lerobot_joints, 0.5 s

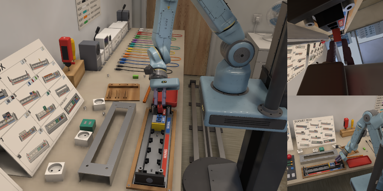R joints -8 34 16 138 88 48 7, 369 279 935, -5 79 -62, -99 4 14, 16. Torso joints 535. Base. Camera 332 1052 1405, 10 -86 -50, -99 -12 1
{"j1.pos": -8.2, "j2.pos": 34.1, "j3.pos": 16.5, "j4.pos": 137.6, "j5.pos": 88.3, "j6.pos": 47.5, "j7.pos": 7.1, "grip.pos": 22, "t1.pos": 535.1, "forward.pos": 0.0, "left.pos": 0.0, "turn_left.pos": 0.0}

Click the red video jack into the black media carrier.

{"j1.pos": -8.5, "j2.pos": 35.1, "j3.pos": 16.4, "j4.pos": 136.7, "j5.pos": 88.5, "j6.pos": 47.3, "j7.pos": 7.0, "grip.pos": 0, "t1.pos": 535.1, "forward.pos": 0.0, "left.pos": -0.2, "turn_left.pos": 0.0}
